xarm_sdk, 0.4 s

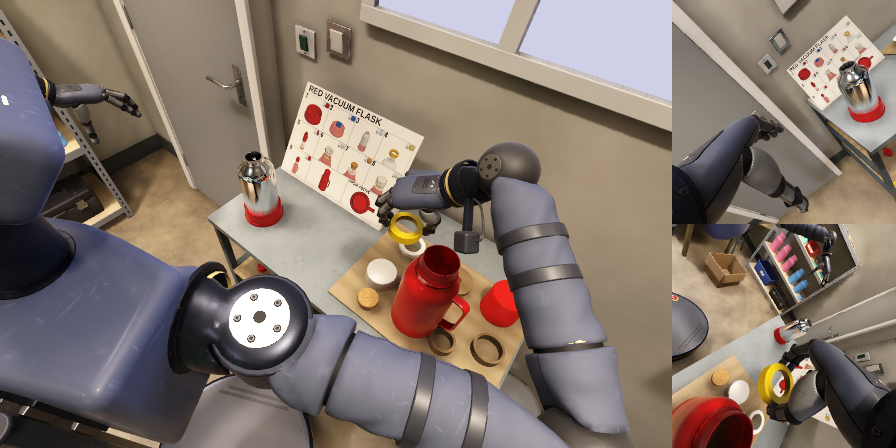R 355 -372 338, 23 -5 -97, 19 98 0, 55, tips 14 10 124, 24 81 125, 6 79 125, -10 42 56, -22 42 51. L 529 361 291, 21 -15 -97, -79 55 -26, 96, tips 15 12 123, 21 -106 124, 4 -106 125, -13 -107 122, -28 -104 102. Camera -62 -322 817, 62 12 -78, 23 -97 3
right.set_servo_cartesian([354.5, -371.9, 338.1, -179.8, 13.5, 169.3])
right.set_gripper_position(491)
right.move_thumb(14.2, 9.5, 124.3)
right.move_index(23.8, 80.6, 125.2)
right.move_middle(5.9, 79.3, 125.2)
right.move_ring(-10.1, 42.3, 56.0)
right.move_little(-22.0, 42.3, 50.9)
left.set_servo_cartesian([528.9, 361.4, 291.1, -165.0, 0.1, -124.8])
left.set_gripper_position(850)
left.move_thumb(15.1, 12.0, 123.1)
left.move_index(21.1, -105.7, 124.2)
left.move_middle(4.0, -106.2, 125.3)
left.move_ring(-12.5, -106.9, 121.5)
left.move_little(-28.1, -104.4, 102.2)

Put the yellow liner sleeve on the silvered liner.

right.set_servo_cartesian([404.5, -283.5, 322.4, -180.2, 13.9, 163.0])
right.set_gripper_position(362)
right.move_thumb(15.0, 28.4, 122.4)
right.move_index(22.8, 70.2, 124.1)
right.move_middle(5.9, 69.9, 123.2)
right.move_ring(-10.5, 41.8, 56.6)
right.move_little(-21.7, 42.3, 50.8)
left.set_servo_cartesian([529.1, 361.5, 291.0, -165.0, 0.1, -124.8])
